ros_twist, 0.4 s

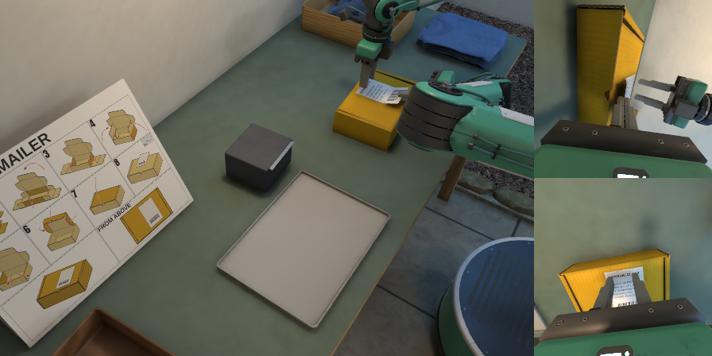R 696 51 96, 0 0 -100, 6 -100 0, 34. L 595 44 83, 93 6 -37, 37 3 93, 0. Base. Camera 335 1044 838, 37 -56 -74, -82 -57 1

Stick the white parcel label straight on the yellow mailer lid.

right_twist: {linear: {x: -0.001, y: -0.001, z: -0.046}, angular: {x: 0.00, y: 0.00, z: 0.00}}
right_gripper: {position: 0.034}
left_twist: {linear: {x: -0.002, y: -0.001, z: 0.000}, angular: {x: 0.00, y: 0.00, z: 0.00}}
left_gripper: {position: 0.000}
cmd_vel: {linear: {x: 0.000, y: 0.000}, angular: {z: 0.000}}
